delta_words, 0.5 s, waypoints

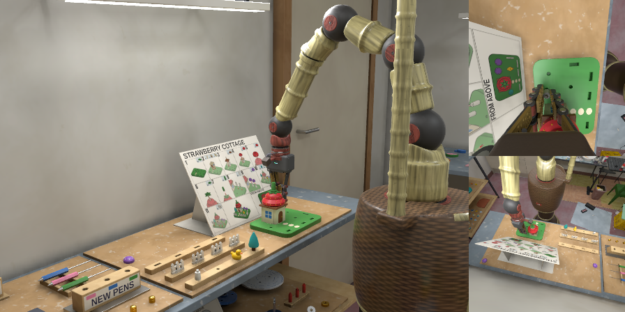R 157 573 1829, 0 100 0, 78 0 -63, 14. Base. Camera 645, 0 21 98, 100 1 0

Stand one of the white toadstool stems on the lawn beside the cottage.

R down 8 near 1 tipaway 0 close 5 B500500500
